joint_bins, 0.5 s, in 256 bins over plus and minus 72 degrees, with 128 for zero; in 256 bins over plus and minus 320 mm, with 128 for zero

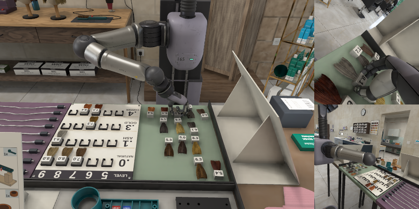R joints 90 64 75 136 -86 -45 -25, 317 -38 879, 0 0 -100, 0 100 0, 23, tips 13 20 104, 20 55 105, 5 55 105, -8 34 55. Torso joints 750. Base. Camera 1037 -125 1433, -82 0 -58, -1 100 1

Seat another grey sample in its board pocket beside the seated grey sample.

132 130 131 130 134 124 128 24 128 128 128 128 128 128 128 128 128 128 128 127 128 128 128 128
